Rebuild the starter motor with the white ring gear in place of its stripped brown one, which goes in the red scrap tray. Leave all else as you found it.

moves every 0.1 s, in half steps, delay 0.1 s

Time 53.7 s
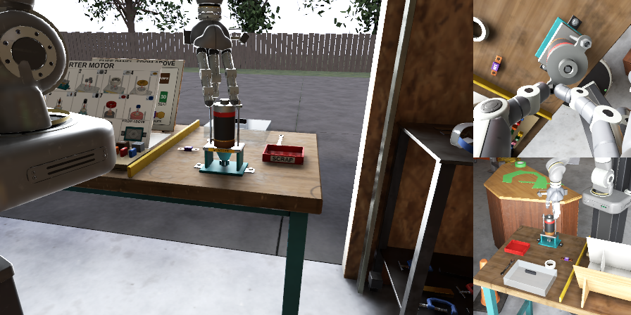C520 R482531458500600500549500413005t500485674i530604672m500513677r470604672e433410389

R502500501500402500500t500507498r500496502
R503500500500402500500
R501500498500402500500r500498501
R500502500500402500500
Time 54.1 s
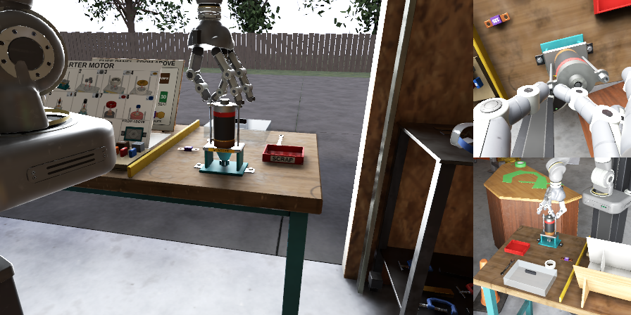C520 R483531458500600500596500471004t500484675i530599675m500512677r470599675e434410389

R502502501499402502500
R503502500499402502500
R503502500500404500500
R503502500500402500500
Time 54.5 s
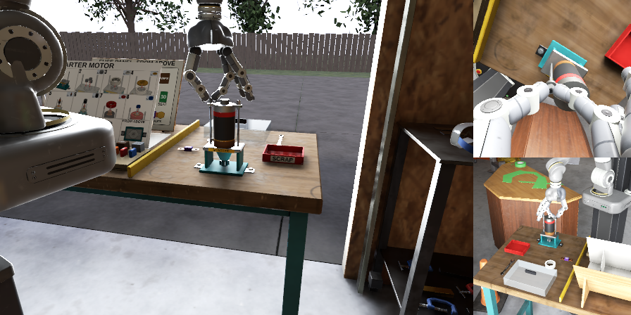C520 R482531458500600500585500553004t500484675i530599675m500511677r470598676e435410388

R503502500500402500500
R503502500500402500500e511502493
R503502500500402500500m500491496r500499500
R503502500500402500500
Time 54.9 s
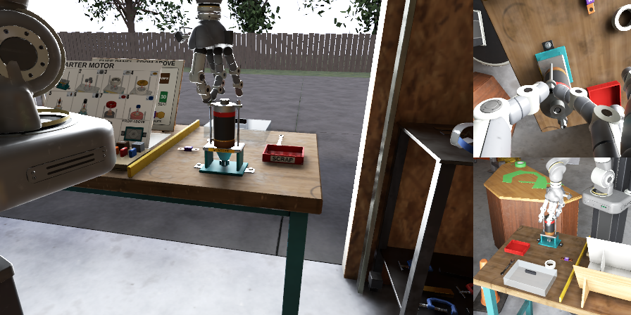C520 R482530458500600500525500597004t500484675i530599675m500511676r470597676e436410387

R502502501500402500500
R502502501500402500500t500509496r500498501
R503504500500402500500
R503504500500402500500
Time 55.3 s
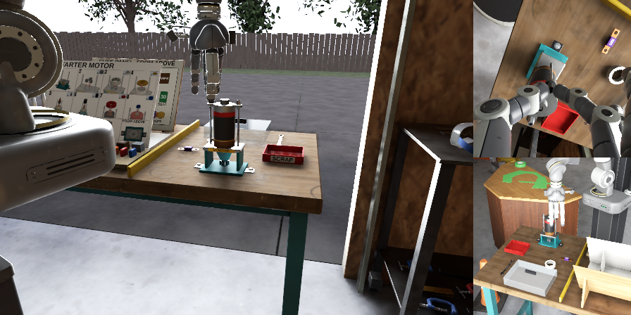C520 R482530458500600500452500587004t500484675i530599675m500511676r470595676e437410386

R502502501500402500500
R502502501500402500500
R502502501500402500500
R502502501500402500500
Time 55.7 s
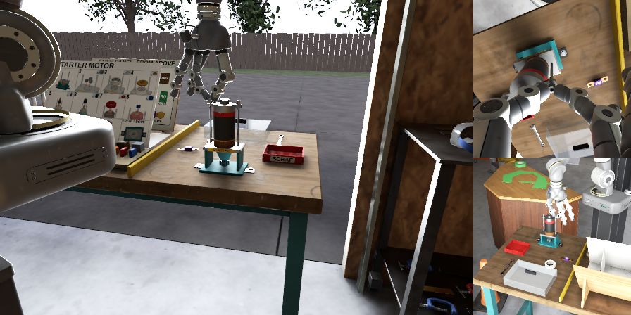C520 R482530458500600500408500539004t500485675i530599675m500512677r470595677e438410386

R502502501500418500500t500504499m500494498
R502500501500456500500t500501500m500499500
R502498501500504500500t500498500m500501500
R500498503500554500500t500497500m500502500
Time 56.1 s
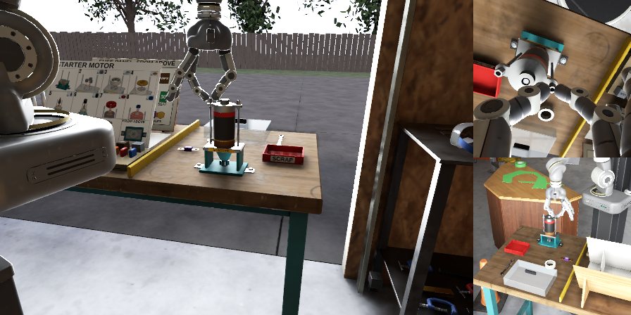C520 R482530458500600500400500493005t500485675i530599675m500514677r470595677e438410385

R500500503500588500500t500497500
R500500500500600500500
R500500500500600500500
R500500500500598500500t500499500i500502499m500501500r500502499
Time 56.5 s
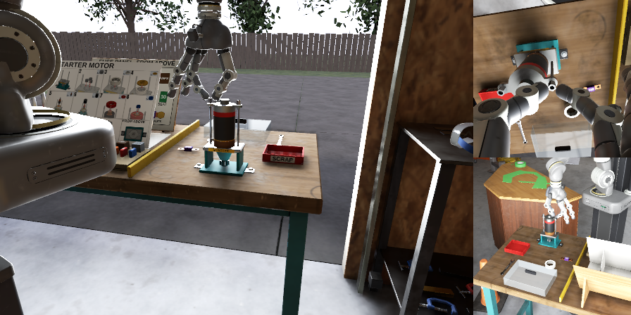C520 R482530458500600500422500563009t500483675i530599675m500515677r470595677e437410386

R500500500500598500500t500498500i500507496r500509496
R500500500500598500500t500498501i500514491m500502501r500517491
R501500498500598500500t500498501i500514491r500516490
R501500498500598500500t500498501i500514490m500502501r500517488
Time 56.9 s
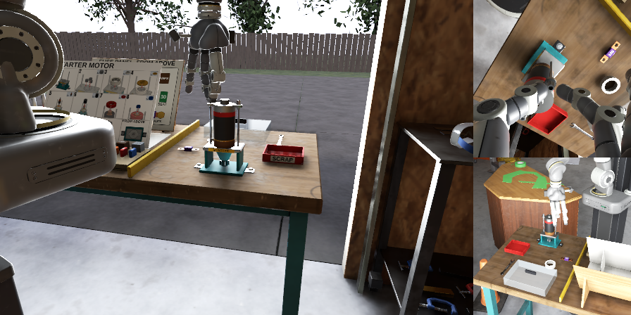C520 R482530458500600500487500599013t500481675i530611668m500517678r470609669e436410387

R500500500500598500500i500512491m500502500
R500500500500598500500i500509493r500510492
R500500500500598500500t500499500i500506495r500506495
R500500500500598500500r500504496
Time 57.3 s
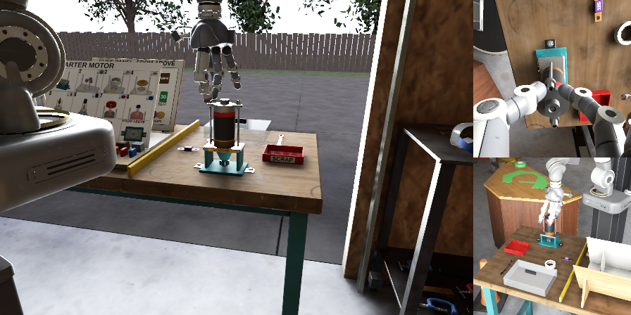C520 R483530458500600500559500581015t500480676i530623658m500518678r470622659e435410388

R501500498500596500500
R501500498500596500500
R500500500500598500500r500501499
R500500500501598498500
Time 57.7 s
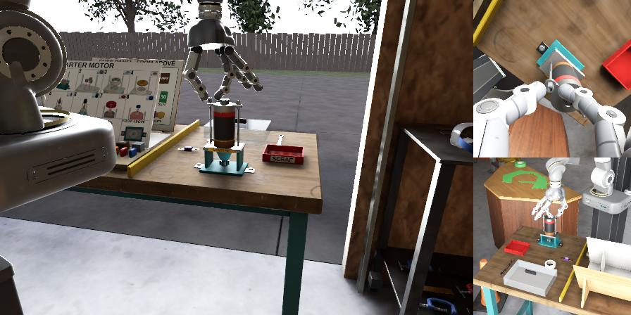C520 R483530458500600499596500528016t500479676i530624658m500519678r470624657e435410388

R500500500501598498500
R500500497500598500500m500502501
R500500497500598500500
R501502498500598500500m500503501
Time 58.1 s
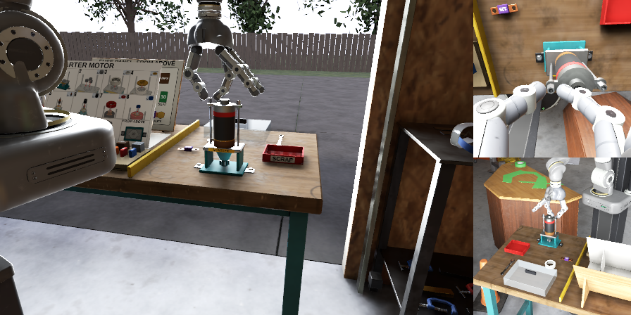C520 R483530458500600500589500454014t500479676i530624657m500517677r470624657e434410389

R500500500500598500500
R500500500500598500500
R497500500500596500500
R498500499500596500500t500504500m500496500
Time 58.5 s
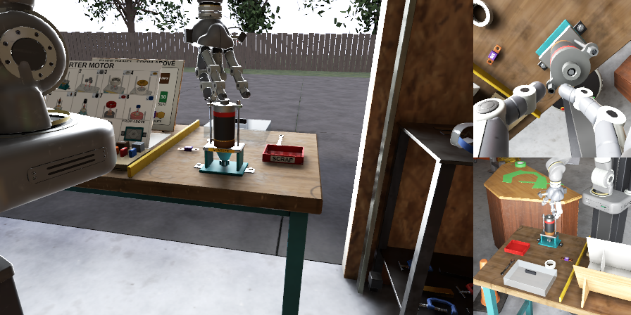C520 R482530458500600500523500403017t500479676i530624657m500520678r470624657e433410389

R500502500500596500500m500495500
R500504500500594500500t500504500m500495500
R500504500500568500500t500501500m500498499
R499502502500528500500t500503499i500499501m500494498r500498502
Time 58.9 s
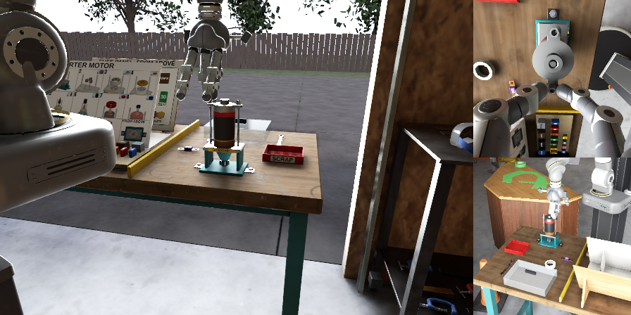C520 R482531458499600500462500407009t500483676i530624657m500515678r470624657e432410390

Rt500506498i500496504m500489496r500495504
Rt500509496i500491507m500486494r500493506
Rt500507497i500491507r500492506
R502500501501474498500t500508497i500492506m500486494r500492506e506500495
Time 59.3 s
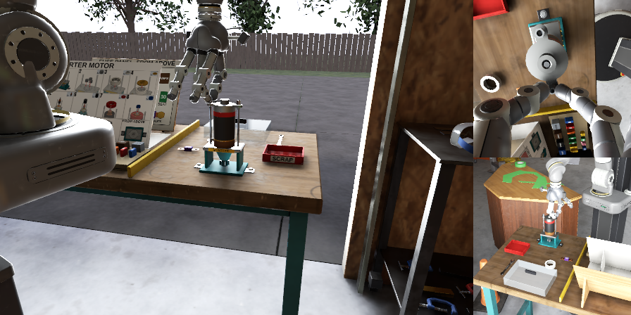C520 R482531458499600500457500410005t500485675i530618663m500513677r470619661e432410390

R503498500501434498500i500492505r500492506
R503498500500408500500i500492505r500492505
R502500501500400500500i500492505r500492505
R503500500500402500500i500492505r500492505
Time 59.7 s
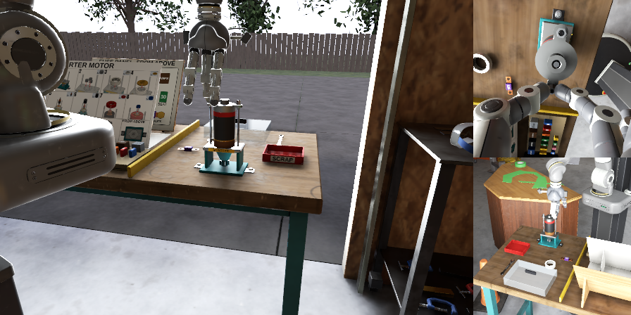C520 R482531458500600500517500402005t500485675i530607670m500513677r470608669e434410389

R503498500500402500500i500492505r500492505
R503500500500402500500i500492504r500492504
R502500501500402500500m500487495r500492504
R503500500500402500500
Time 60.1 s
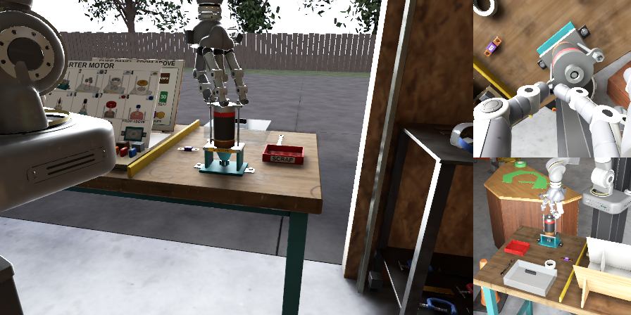C520 R482531458500600500574500433005t500485675i530599675m500513677r470599674e434410389

R503500500500402500500i500497501r500496502
R503500500500402500500
R502500501500402500500
R502500501500402500500
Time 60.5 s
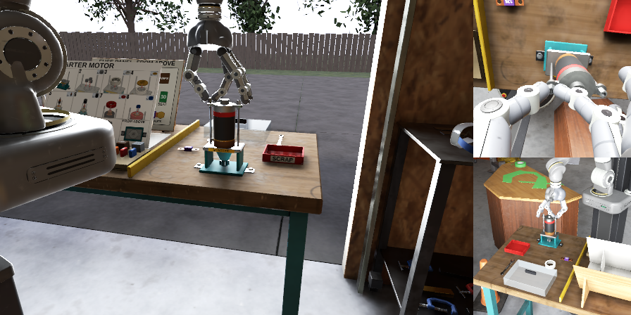C520 R482531458500600500599500512005t500484675i530595676m500512677r470595676e435410388

R503500500500402500500
R504500501500402500500
R503500502500402500500
R502500501500402500500m500490496
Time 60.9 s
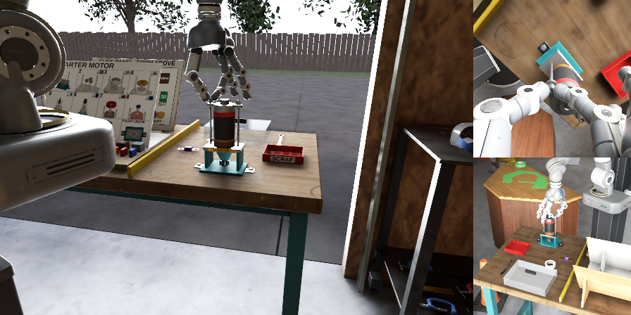C520 R482531458500600500571500571005t500484675i530595676m500512677r470595676e436410388

R503500500500402500500
R503500500500402500500
R502500501500404500500
R502502501500404500500
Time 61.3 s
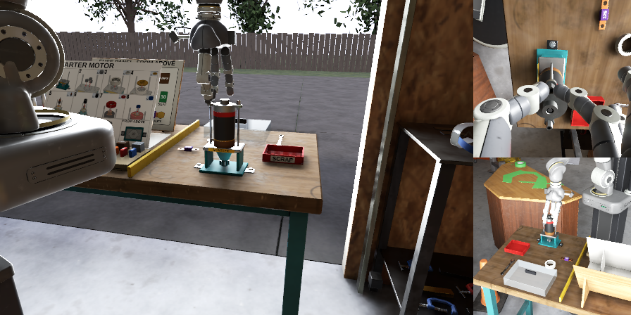C520 R482531458500600500494500600005t500484675i530595676m500512677r470595676e436410387

R503502500500402500500
R503500500500402500500t500508497m500490496
R502500501500402500500
R502502501500402500500e512502494
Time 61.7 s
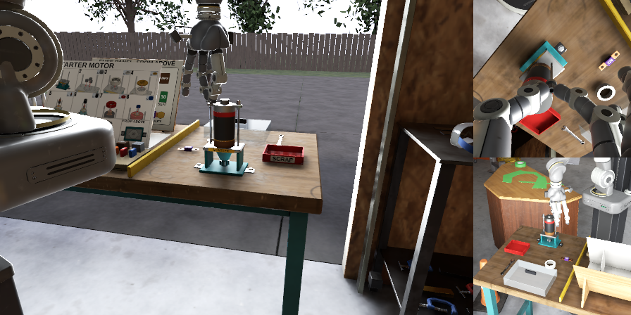C520 R482531458500600500427500568005t500484675i530595676m500512678r470595676e437410387

R502502501500402500500
R502500501500402500500
R502500501500408500500t500505498m500492497
R502498501500444500500t500501499m500497499
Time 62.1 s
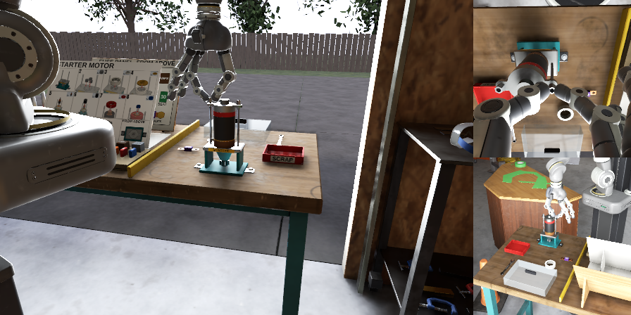C520 R482531458500600500400500509005t500485675i530595676m500513678r470595676e439411385

R502496501500488500500t500499500m500501500
R500496503500540500500t500497500m500501500
R500498503500582500500t500496500m500502499
R500500500500598500500m500502499
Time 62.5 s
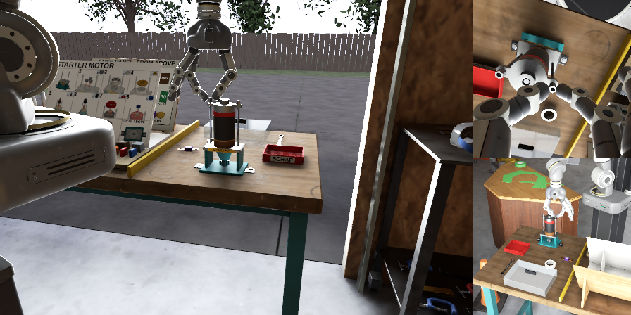C520 R482530458500600500403500524009t500483675i530595676m500516678r470595676e438411386

R500502500500598500500
R501502498500598500500
R501500498500598500500t500497501i500502499m500502500r500502499
R500500500500598500500i500515492r500515492
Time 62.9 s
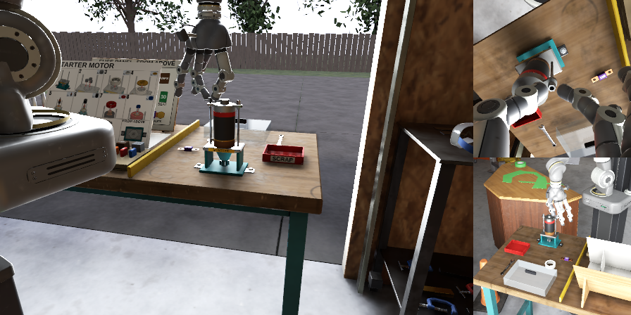C520 R483530458500600500446500584013t500481675i530595676m500517677r470595676e437410386

R500500500500598500500i500517491r500520489
R500500500500598500500i500516490r500520488
R500500500500598500500i500515489r500515489
R500500500500598500500i500513490r500510492
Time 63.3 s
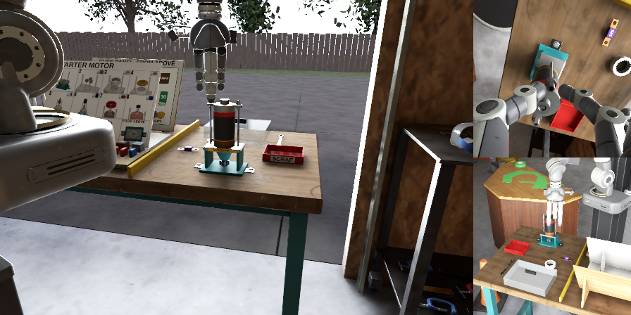C520 R483530458500600500510500600016t500480675i530612666m500519678r470616664e436410387

R500500500500598500500r500506494
R500500500500598500500i500505496m500500501r500504497
R501498498501598498500
R501498498501596498500
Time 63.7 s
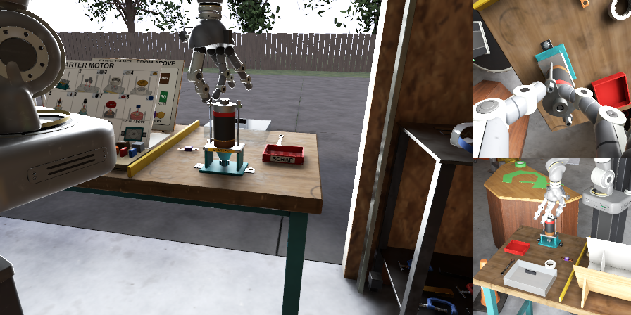C520 R483530458500600500582500558016t500480675i530624657m500519678r470624657e435410388

R500500500500596500500
R500500500500598500500
R500500500500598500500
R500500497500598500500
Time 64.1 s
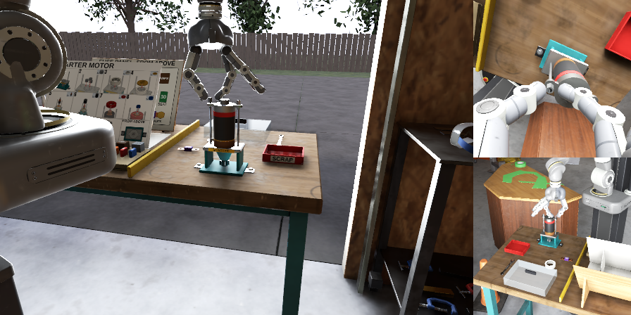C520 R483530458500600500600500495014t500480675i530624657m500517678r470625657e434410388

R500502497500598500500m500503500
R501502498500598500500
R500500500500596500500
R500500500500598500500m500501500
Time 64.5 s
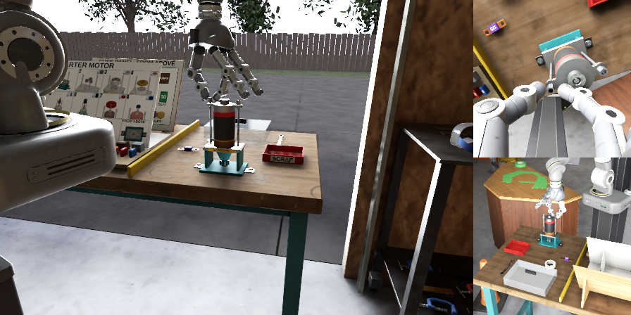C520 R483530458500600500569500428016t500480675i530624657m500519678r470624657e434410389

R498500499501598498500
R498500499501598498500t500501500m500499500
R500500500500596500500t500504500m500495500
R499504502500594500500
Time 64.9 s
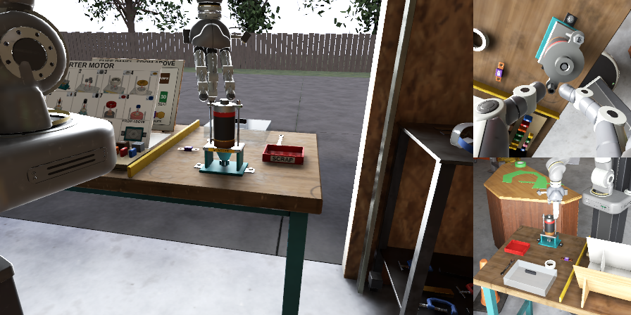C520 R482530458500600500492500400015t500480675i530624657m500518678r470624657e433410389

R499506502500578500500t500504500m500495500
R500502500500542500500t500501500m500498499
Rt500503499i500497502m500494498r500497502
Rt500506497i500493506m500489495r500493506
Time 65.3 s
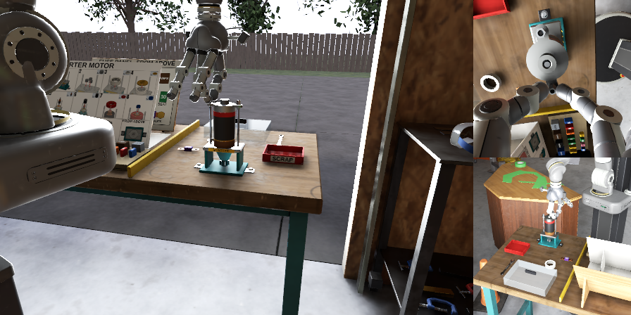C520 R482531458500600500456500410008t500483675i530624657m500515678r470624657e432410390

Rt500508497i500492506m500486494r500493506
R500500500500484500500i500492506r500492506
R502498501500444500500i500492506r500492506
R502498501500412500500i500492505r500492506
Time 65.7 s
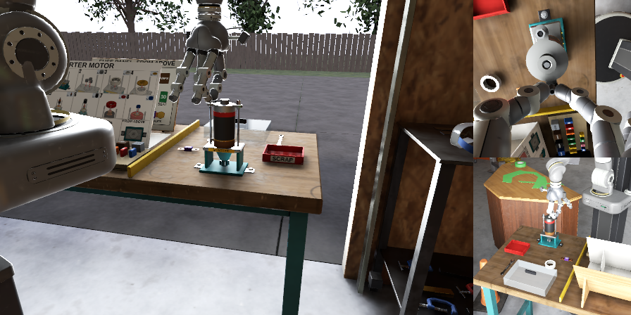C520 R482531458500600500475500403005t500485675i530614665m500513677r470614665e433410390

R500498500500404500500i500492505r500492505
R500498500500402500500t500507497i500492505r500492505e509500495
R502500501500402500500i500492505r500493504
R503500500500402500500i500492504r500492504
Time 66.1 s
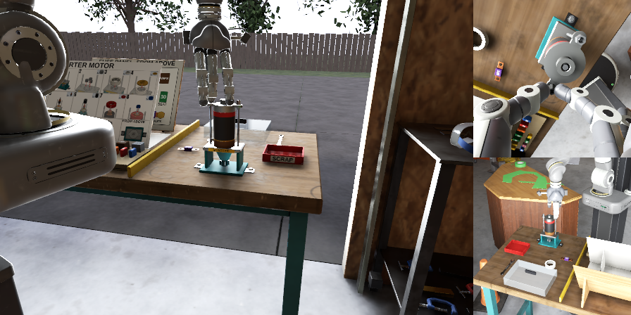C520 R482531458500600500539500408005t500485675i530605671m500513677r470606671e434410389

R501498498500402500500i500491504
R500500500500402500500i500493503r500494503
R503500500500402500500t500508497r500495502
R503500500500402500500
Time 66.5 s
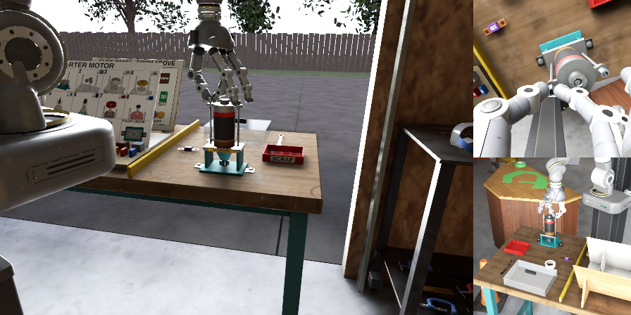C520 R482531458500600500595500469005t500484675i530595675m500512677r470597675e435410388

R503500500500402500500
R503500500500402500500
R503500500500402500500
R503500500500402500500
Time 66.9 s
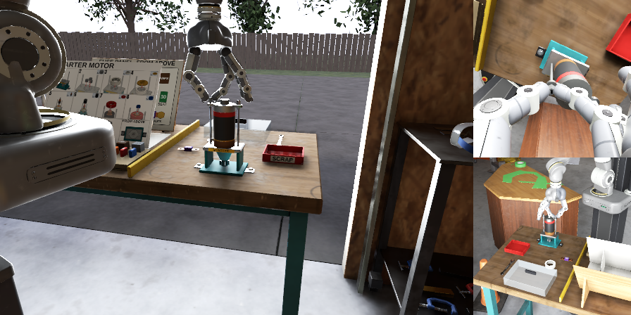C520 R482531458500600500594500534005t500484675i530595676m500512677r470595676e435410388

R503500500500402500500
R504500501500404500500
R504500501500404500500
R504500501500402500500
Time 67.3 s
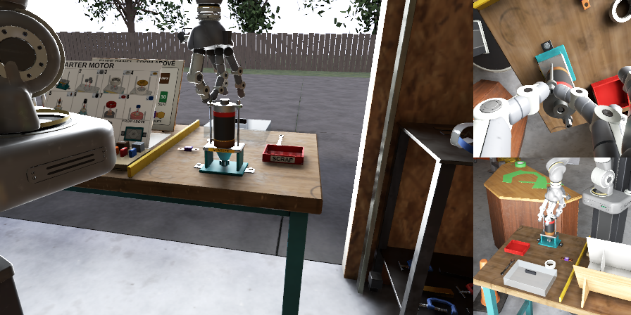C520 R482531458500600500545500589005t500484675i530595676m500512677r470595676e436410387

R504500501500402500500
R503500502500402500500
R503500502500402500500
R503500502501402498500m500490496
